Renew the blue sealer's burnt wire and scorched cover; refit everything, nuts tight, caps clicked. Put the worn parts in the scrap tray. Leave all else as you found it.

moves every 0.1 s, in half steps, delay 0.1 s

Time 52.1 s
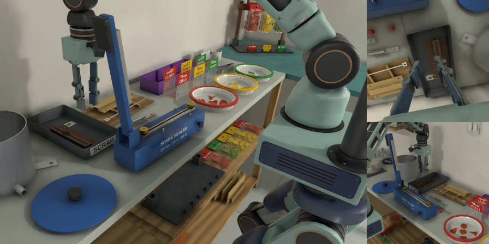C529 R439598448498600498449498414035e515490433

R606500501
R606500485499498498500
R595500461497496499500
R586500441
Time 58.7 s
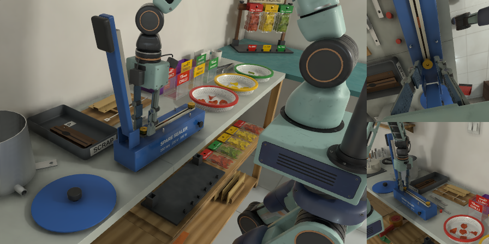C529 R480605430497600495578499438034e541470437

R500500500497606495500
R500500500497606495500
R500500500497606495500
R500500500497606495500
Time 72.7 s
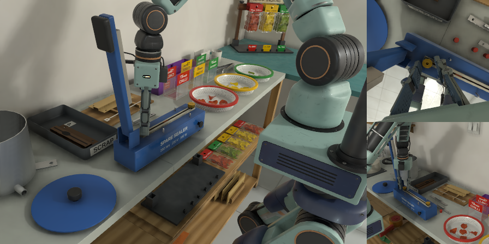C529 R480605430497600496501504600034e545479460

R501498502497608495500
R500500500497606495500
R500500500497608495500
R500500500498608497500
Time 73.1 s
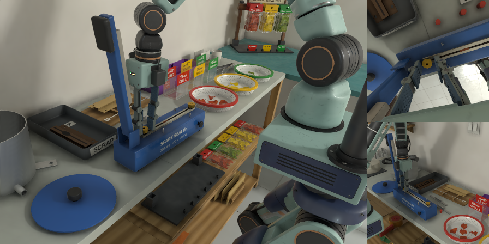C529 R480604430497600495565505575034e543474452

R500500500497606495500
R499498498497606495500
R498498501497606495500
R500500500497608495500
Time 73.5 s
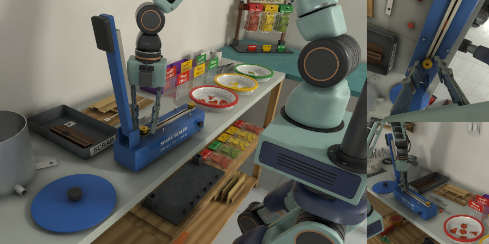C529 R480604430497600495600503494034e542471443

R500500500497606495500
R500500500497606495500
R502500499497606495500
R500500500497606495500
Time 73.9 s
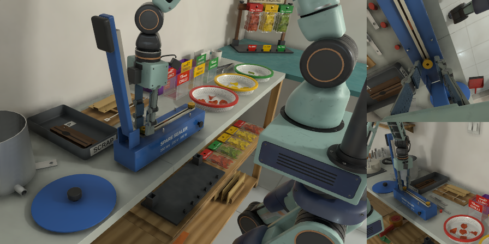C529 R480604430497600495564498423034e541469436

R500500500497606495500
R500500500497606495500
R500500500497606495500
R500500500497608495500
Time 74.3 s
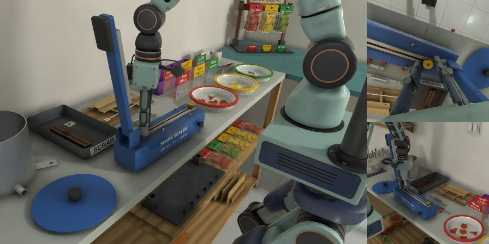C529 R480604430497600495489495401034e540469430

R500500500497606495500
R500500500497604495500
R500500500498584497500
R500500500499554498485
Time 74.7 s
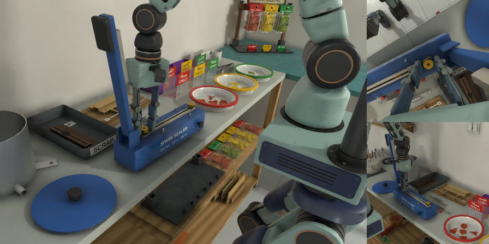C529 R480604430497600495420495440034e539468424

R500500500500492500500
R500500500502436503500
R500500500503404505500
R501500502503394505500
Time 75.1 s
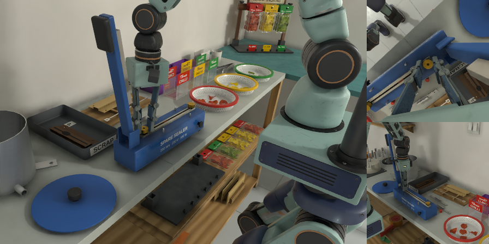C529 R480604430497600495420495440025e539468423

R500500500503392505500
R500500500505392504500
R500500500505392504500
R500500500503392505500
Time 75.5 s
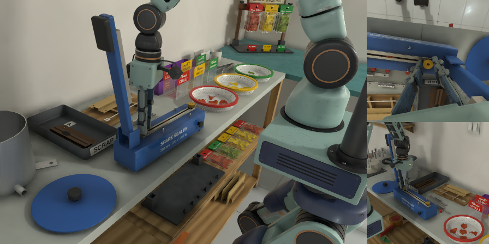C529 R480604430497600496490495401024e540469429

R500500500503392505500
R502500499503392505500
R502500499503392505500
R502500499503392505500
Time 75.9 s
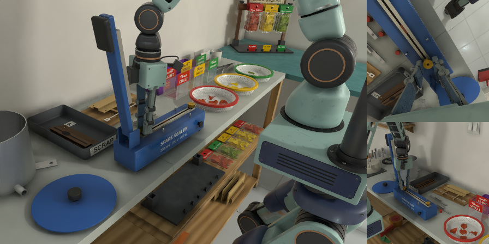C529 R479604430497600496566499425024e541469436

R502500499503392505500
R502500499503392505500
R502500499503392505500
R502500499503392505500
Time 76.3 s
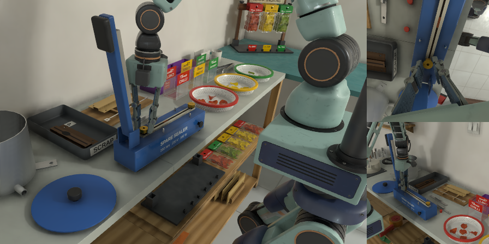C529 R479604430497600496600503497024e542471443

R503500498503392505500
R503500498503392505500e509520549
R503500498500392504500
R504500500500390504500
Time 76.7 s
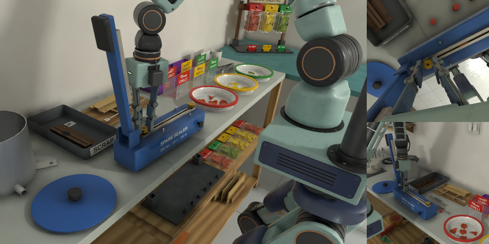C529 R479604430497600497570505571024e543474452

R504500500502392503500
R504500500502396503500
R504500500501422502500
R503500501501452502500
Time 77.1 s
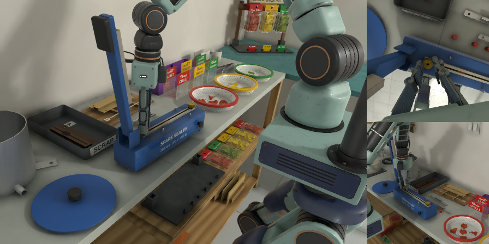C529 R479604430497600496505504600024e545480462

R503500501500476500500
hold
hold
R503502501498540497510
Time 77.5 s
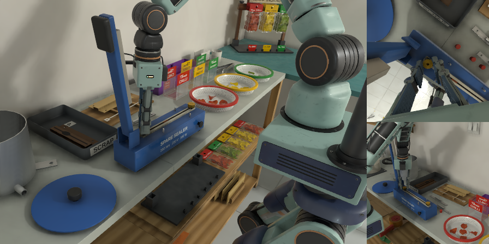C529 R479604430497600496473503596024e545482465

R503502501497580495500
R502500499497598495500
R501498497497604495500
R500500500497606495500
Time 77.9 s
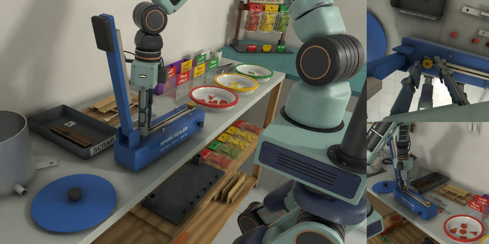C529 R480604430497600495521505598034e545478460

R500500500497606495500
R500500500497606495500
R500500500497606495500
R500500500497608495500
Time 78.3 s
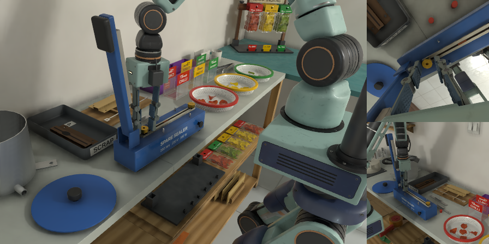C529 R480604430497600495585505553034e544474451

R498498501499606494500
R500498500499606494500
R499500498497608495500
R500500500497606495500
